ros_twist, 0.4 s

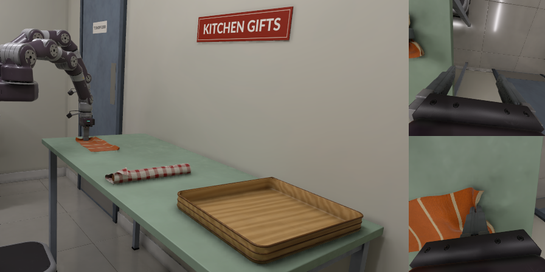R 430 134 14, 0 -3 -100, -1 100 -3, 2. L 482 357 122, 0 0 -100, 1 100 0, 94. Base. Camera -132 -1811 444, 57 80 -18, 82 -57 8

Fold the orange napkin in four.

right_twist: {linear: {x: 0.002, y: -0.029, z: 0.064}, angular: {x: 0.06, y: 0.00, z: 0.04}}
right_gripper: {position: 0.000}
left_twist: {linear: {x: 0.000, y: 0.000, z: 0.000}, angular: {x: 0.00, y: 0.00, z: 0.00}}
left_gripper: {position: 0.094}
cmd_vel: {linear: {x: 0.000, y: 0.000}, angular: {z: 0.000}}
